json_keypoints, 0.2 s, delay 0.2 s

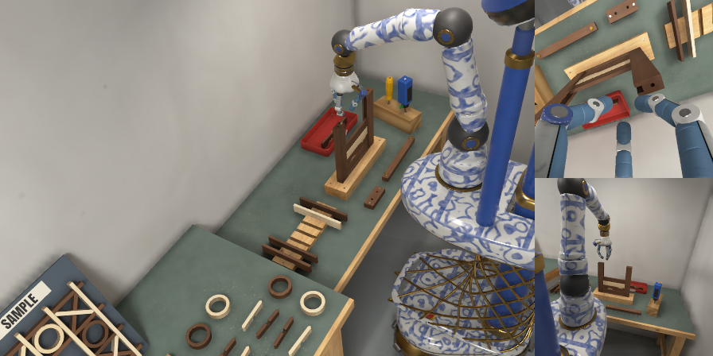R 458 9 344, 7 -4 -100, 80 60 3, 30, tips 0 -23 146, 20 11 146, -20 11 147. Base. Camera -239 1208 1395, 49 -53 -69, -82 -55 -15
{"arm": {"points": [449.1, 13.6, 463.4, 437.8, -6.3, 342.9, 477.9, 23.5, 344.6], "thumb": [0.0, -23.1, 146.3], "index": [20.1, 11.1, 146.4], "middle": [-20.0, 11.4, 146.7]}, "base": [0.0, 0.0, 0.000]}

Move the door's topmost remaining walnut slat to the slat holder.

{"arm": {"points": [447.1, -38.0, 454.7, 441.3, -60.5, 334.3, 470.7, -20.1, 335.7], "thumb": [0.0, -22.6, 146.3], "index": [20.1, 10.9, 146.9], "middle": [-20.0, 11.5, 146.7]}, "base": [0.1, 0.1, 0.000]}
